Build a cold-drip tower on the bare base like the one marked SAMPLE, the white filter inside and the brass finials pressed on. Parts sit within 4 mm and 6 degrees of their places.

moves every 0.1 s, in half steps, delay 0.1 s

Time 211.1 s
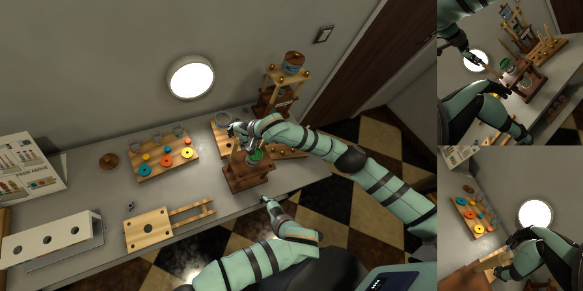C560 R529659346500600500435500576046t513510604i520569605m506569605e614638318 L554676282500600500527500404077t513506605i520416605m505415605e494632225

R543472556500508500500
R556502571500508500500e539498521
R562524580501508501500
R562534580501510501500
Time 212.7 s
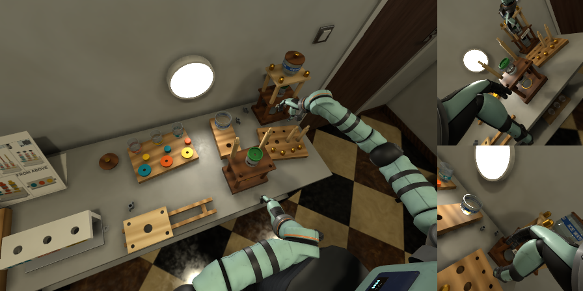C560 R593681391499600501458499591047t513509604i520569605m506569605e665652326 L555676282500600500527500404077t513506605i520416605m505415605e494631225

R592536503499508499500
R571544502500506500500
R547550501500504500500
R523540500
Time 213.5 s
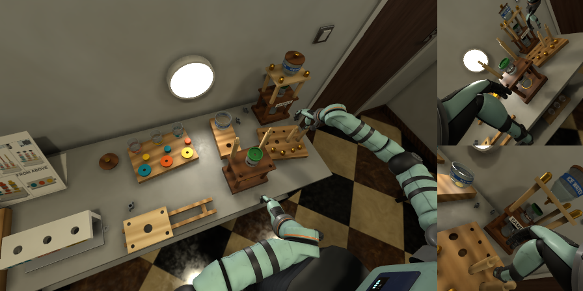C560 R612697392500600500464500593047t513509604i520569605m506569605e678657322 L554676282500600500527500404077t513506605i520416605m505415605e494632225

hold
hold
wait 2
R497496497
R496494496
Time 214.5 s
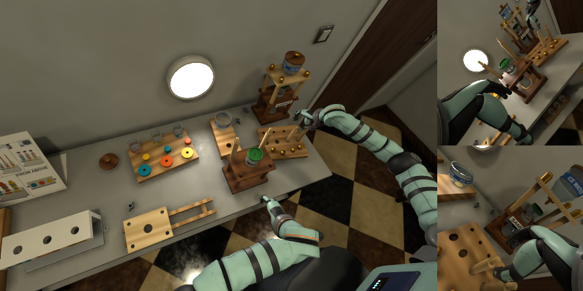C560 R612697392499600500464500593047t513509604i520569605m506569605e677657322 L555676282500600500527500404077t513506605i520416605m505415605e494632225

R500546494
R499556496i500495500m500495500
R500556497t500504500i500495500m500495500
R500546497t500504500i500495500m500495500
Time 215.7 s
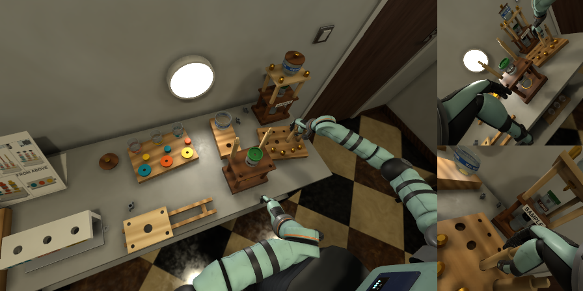C560 R612714392499600500464500593018t513522605i520553606m506553606e675664319 L555676282500600500527500404077t513506605i520416605m505415605e494632225

Rt500505499i499497499m500497499
Rt501511497i499494498m500494497
Rt501516495i499492497m499492496
Rm499493497
Rt501515496i499492498m499493498
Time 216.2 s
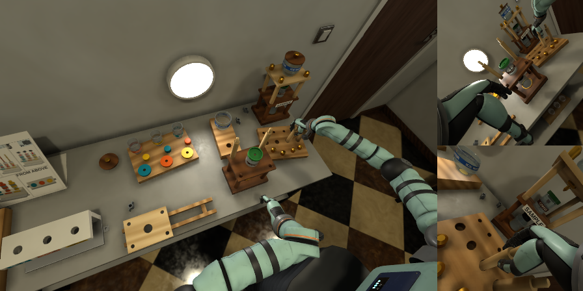C560 R612714392499600500464500593015t513524604i520551605m505552605e675664319 L555676282500600500527500404077t513506605i520416605m505415605e494632225

Rt501515496
Rm500492497
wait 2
Lt500501500i499499500m500504500
Lt500502499i497497499m499523495
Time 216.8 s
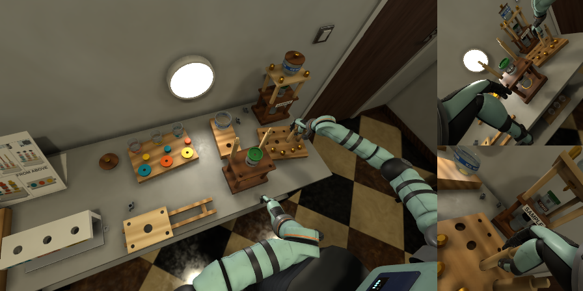C560 R612714392499600500464500593014t513525604i521551605m505552605e675664319 L555676282500600500527500404078t513506605i520416605m505416605e494632225

Lt500503499i494496499m499542478
Lt500504499i494496499m500542465
Li495498499m501526463
hold
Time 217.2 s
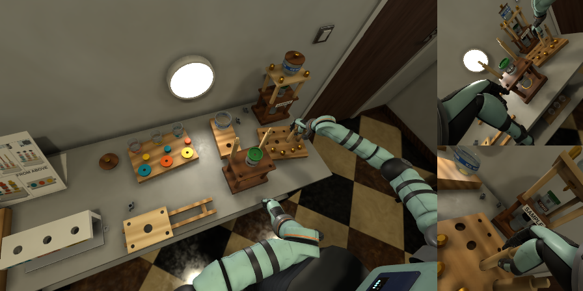C560 R612714392499600500464500593014t513525604i521551605m505552605e675664319 L555676282500600500527500404060t513510604i514412604m505462574e494632225

hold
hold
R500474497 Lm500500499
R499450496
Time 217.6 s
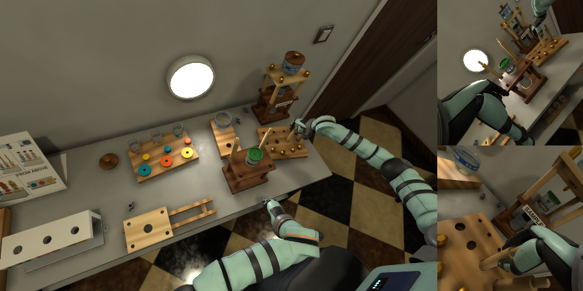C560 R612710392499600500464500593014t513525604i521551605m505552605e676664319 L555676282500600500527500404060t513511603i513413605m505463563e494632225

R494430492500498500500t500513496i498493498m500493497
R488422483500494500500
R471424461500486500500i498494498
R454428438500478500500t501512496
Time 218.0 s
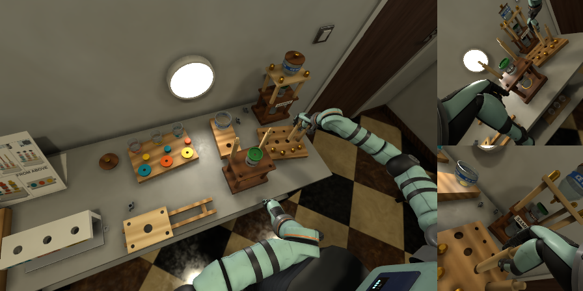C560 R609697388499600500459499591014t513524604i520551605m505552605e678658321 L555676282500600500527500404060t513511603i513413605m505463563e494632225

R447434429500474497500
R444436426499474499500
R442436425500474500500t501514496i499493498
R444438423499472501500t501515496m500492497
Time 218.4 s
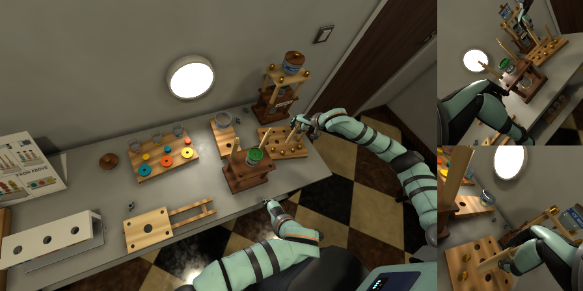C560 R597683372500600501443499582014t513524604i520551605m505552605e677654323 L555676282500600500527500404060t513511603i513413605m505463563e494632225

R444440423497472500500
R444438426499472499500i499493497
R442438425500472500500
R442438425499474501500t501513496i498494498m500493497
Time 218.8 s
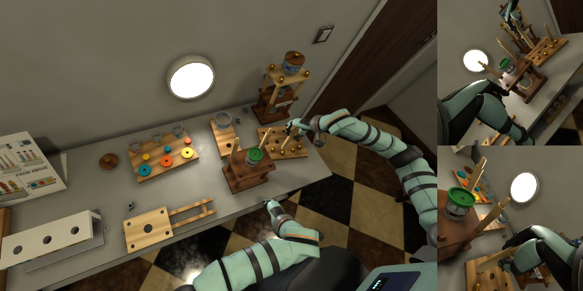C560 R584670356500600501427500568014t513524604i521551605m505552605e671649326 L555676282500600500527500404060t513511603i513413605m505463563e494632225

R442438425497474500500
R444442426499474499500
R452468434500476500500
R462494447500480500500
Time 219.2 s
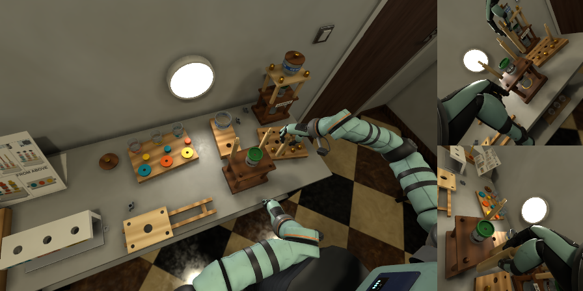C560 R572660341501600501415500553014t513524604i520551605m505552605e661643328 L554676282500600500527500404060t513511603i513413605m505463563e494631225

R478510468499488501500
R493516487
R500512497
R503506500
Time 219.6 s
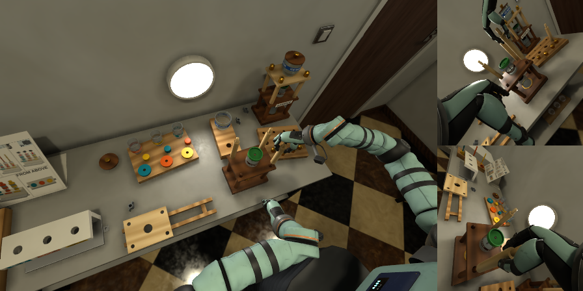C560 R569663337500600500412500548014t513524604i520551605m505552605e659646328 L554676282500600500527500404060t513511603i513413605m505463563e494632225

hold
hold
R500498497
hold
hold
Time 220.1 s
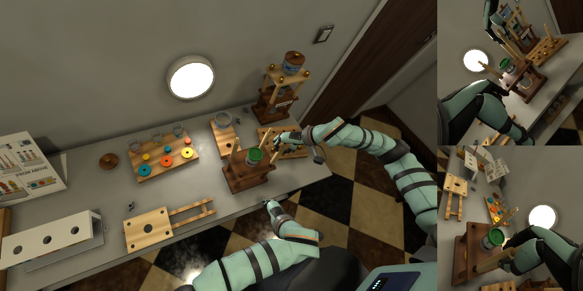C560 R569664337500600500412500548014t513524604i520551605m505552605e659646328 L554676282500600500527500404060t513511603i513413605m505463563e494632225

hold
hold
hold
R503496497
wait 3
R499510499
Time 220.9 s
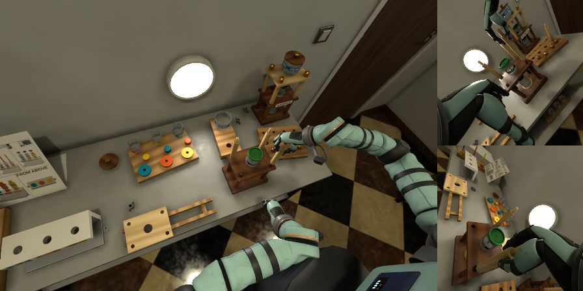C560 R570664337500600500412500548014t513524604i520551605m505552605e659646328 L554676282500600500527500404060t513511603i513413605m505463563e494632225

R497522497
R497522497
R500516497
R501514499
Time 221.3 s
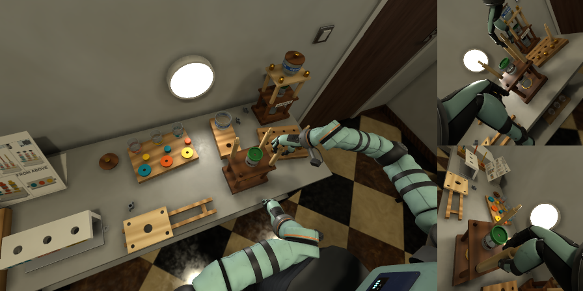C560 R569669337500600500413500548014t513524604i520551605m505552605e660649327 L554676282500600500527500404060t513511603i513413605m505463563e494632225

R501512499
R503510497
R503506497
hold
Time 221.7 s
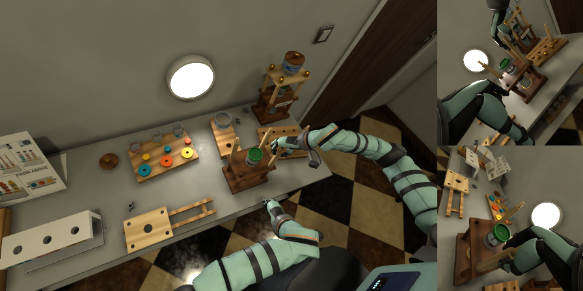C560 R570671337500600500412500548014t513524604i520551605m505552605e660651327 L554676282500600500527500404060t513511603i513413605m505463563e494632225

Rt500514496m500492497
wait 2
Rt500508498i500496499m500496498
Rt501500500i500500501m499500500
Rt500499500i500501500m500501500
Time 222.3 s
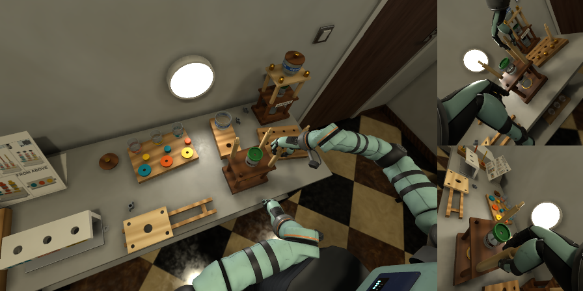C560 R570671337500600500412500548015t513524604i520551606m506552605e660651327 L554676282500600500527500404060t513511603i513413605m505463563e494632225

Rt500498500i499502500m500502500
Rt500498500i499502499m500502500
Rt500498500i500503500m500503500
Rt500492500i500510500m500509500
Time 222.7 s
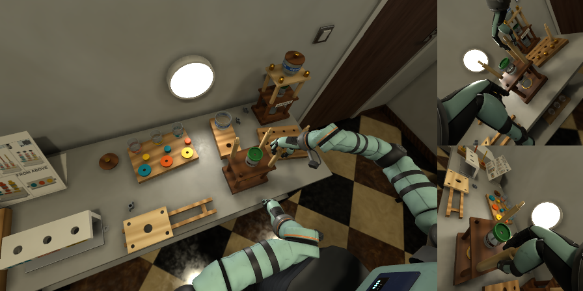C560 R570672337500600500412500548020t513521604i519553605m505554605e660651327 L554676282500600500527500404060t513511603i513413605m505463563e494632225

Rt500492500i501511500m500510500
Rt500494500
hold
hold
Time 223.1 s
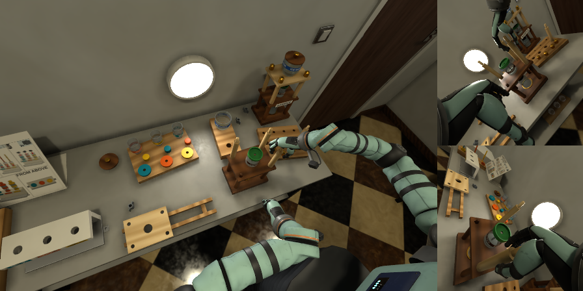C560 R570672337500600500412500548037t513514604i520564605m505564605e660651327 L554676282500600500527500404060t513511603i513413605m505463563e494632225

hold
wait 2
R500470497t500495500i500505500m500505500
R500442497
R500426497e485460510
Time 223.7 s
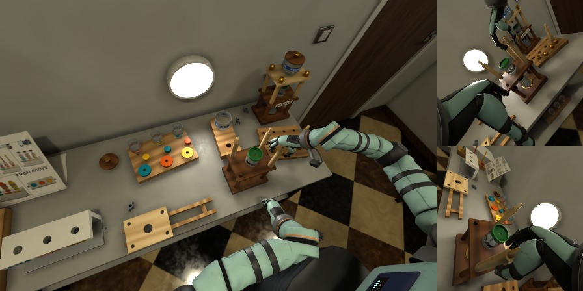C560 R569666337500600500412500548044t512511605i520568605m505568605e660647328 L554676282500600500527500404060t513511603i513413605m505463563e494632225

R504420501500502500500e486460509
R526438522500510500500e509464506
R547466543500520500500
R563496558500528500500
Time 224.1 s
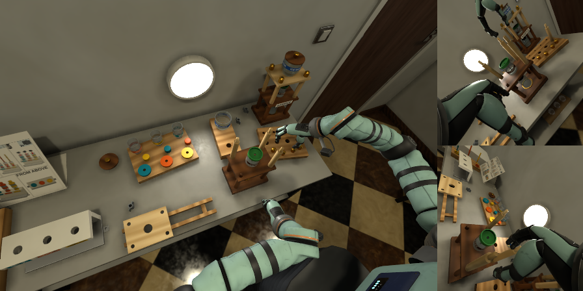C560 R575654342500600500417500555048t512509604i520569605m505569605e662639329 L554676282500600500527500404060t513511603i513413605m505463563e494632225

R570520565500530500500
R572530567501530499500
R569532567501530499500
R567532565500530500500
